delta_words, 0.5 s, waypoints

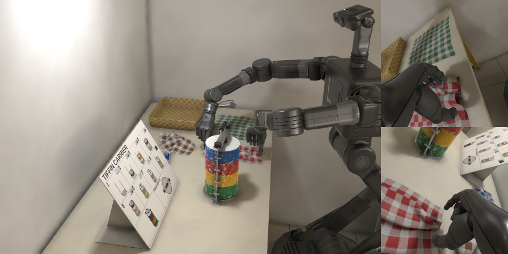R 82 905 1676, 0 100 0, -36 0 -93, 40, tips 15 9 125, 15 84 125, 7 43 74, -10 41 65, -21 39 59. L 310 905 1632, 0 100 0, 5 0 -100, 60, tips 15 -9 124, 21 -84 125, 4 -84 125, -12 -85 122, -28 -86 109. Base. Camera 954, 0 44 90, 100 0 0

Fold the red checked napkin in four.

R right 29 down 2 near 2 tipaway 0 close 2t500501500i500500500m500500499r500500499l501500499 L left 6 down 9 near 1 tipaway 1 cw 4 close 4t500498500i500502500m500502500r500502500l499501500
